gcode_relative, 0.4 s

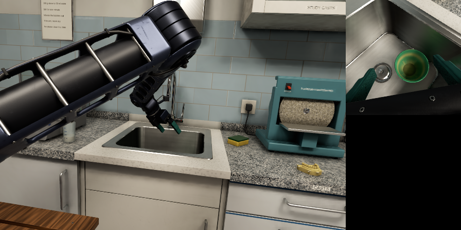R 414 783 230, 53 42 -73, 76 -63 18, 110. Camera 564 -221 499, -14 97 -19, 99 15 6

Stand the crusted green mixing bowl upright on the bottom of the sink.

G91 G1 X0.1 Y0.1 Z0.3
